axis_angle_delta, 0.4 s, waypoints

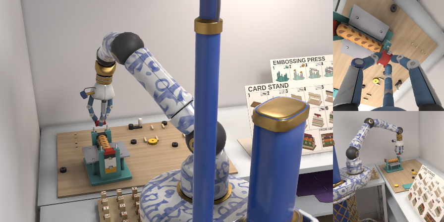R 626 -62 187, 11 13 -99, 88 -47 4, 22, tips 0 -28 151, 13 7 148, -13 7 146. Base. Camera -630 857 935, 63 -65 -43, -72 -70 -1

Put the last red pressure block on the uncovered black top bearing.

position: -0.1 0.0 -1.9; rotation: 0.74 -0.35 0.57 4.0; gripper: 0.8; thumb: 0.0 0.4 -0.1; index: 0.0 -0.1 -0.1; middle: 0.2 -0.4 -0.1
base: 0.0 0.0 0.0
